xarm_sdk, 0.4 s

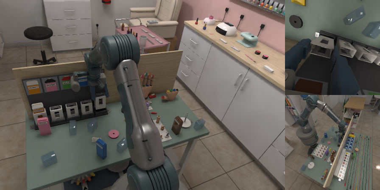R 617 -228 128, 3 -1 -100, 40 92 0, 60. Base. Camera -98 290 878, 46 -62 -63, -74 -67 12
arm.set_servo_cartesian([617.3, -228.3, 128.4, 180.0, 2.0, 156.7])
arm.set_gripper_position(568)
base.move(0.0, 0.0, 0.0)

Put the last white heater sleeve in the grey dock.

arm.set_servo_cartesian([615.4, -228.1, 122.2, 180.2, 1.8, 156.6])
arm.set_gripper_position(513)
base.move(0.1, 0.1, 0.0)
